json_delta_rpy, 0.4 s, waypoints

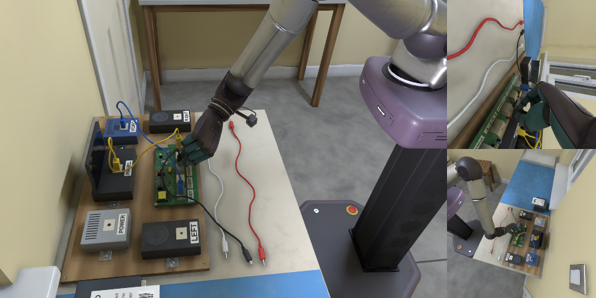R 603 85 68, 77 6 -63, -8 100 -1, 0, tips 13 37 124, 16 58 125, 7 45 62, -10 43 55, -22 42 51. Base. Camera 546 690 656, -5 -74 -68, -100 4 3

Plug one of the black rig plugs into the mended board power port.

{"arm": {"position": {"x": -1.1, "y": -3.3, "z": -6.2}, "rotation": {"roll": 1.9, "pitch": 0.2, "yaw": 0.0}, "thumb": {"thumb_x": 4.9, "thumb_y": 22.8, "thumb_z": -9.7}, "index": {"index_x": 4.9, "index_y": -24.9, "index_z": -11.9}, "middle": {"middle_x": -0.1, "middle_y": 0.1, "middle_z": 0.4}, "ring": {"ring_x": -0.1, "ring_y": -0.2, "ring_z": 0.1}, "little": {"little_x": 1.0, "little_y": -1.6, "little_z": 1.5}}, "base": {"forward": 0.2, "left": 0.5, "turn_left": 0.0}}
